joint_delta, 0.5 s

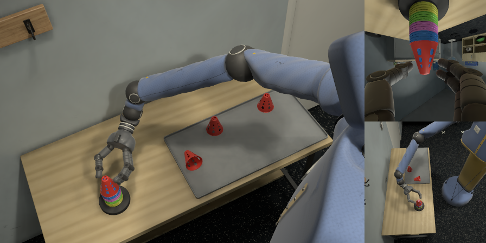R joints 60 22 -86 52 -49 54 -68, 833 47 164, -25 92 -30, -97 -24 8, 58, tips 0 -41 177, 15 40 178, -15 40 178. Torso joints 892. Base. Camera 55 487 1570, 39 -45 -80, -82 -57 -8

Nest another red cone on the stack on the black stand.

R420627645740533222637491t500505500i500496500m500497500 B500500501
